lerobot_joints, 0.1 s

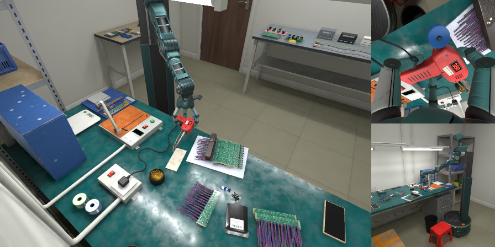R joints -9 54 26 10 -111 20, 586 86 859, 14 -4 -99, 97 -17 14, 73, tips 0 -31 151, 54 31 152, -36 21 152. Torso joints 713. Base. Camera 1396 -67 1560, -74 14 -66, 19 98 0
{"j1.pos": -8.7, "j2.pos": 54.4, "j3.pos": 25.7, "j4.pos": 9.7, "j5.pos": -110.5, "j6.pos": 20.0, "grip.pos": 50, "thumb_x.pos": 0.0, "thumb_y.pos": -31.1, "thumb_z.pos": 151.3, "index_x.pos": 53.7, "index_y.pos": 31.0, "index_z.pos": 152.4, "middle_x.pos": -36.3, "middle_y.pos": 20.9, "middle_z.pos": 151.8, "t1.pos": 712.6, "forward.pos": 0.0, "left.pos": 0.0, "turn_left.pos": 0.0}

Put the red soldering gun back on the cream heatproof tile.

{"j1.pos": -8.7, "j2.pos": 54.1, "j3.pos": 26.8, "j4.pos": 9.8, "j5.pos": -111.2, "j6.pos": 20.2, "grip.pos": 40, "thumb_x.pos": -1.0, "thumb_y.pos": -24.1, "thumb_z.pos": 149.1, "index_x.pos": 18.7, "index_y.pos": 21.0, "index_z.pos": 147.4, "middle_x.pos": -1.4, "middle_y.pos": 14.0, "middle_z.pos": 139.8, "t1.pos": 687.0, "forward.pos": 0.2, "left.pos": 0.0, "turn_left.pos": 0.0}
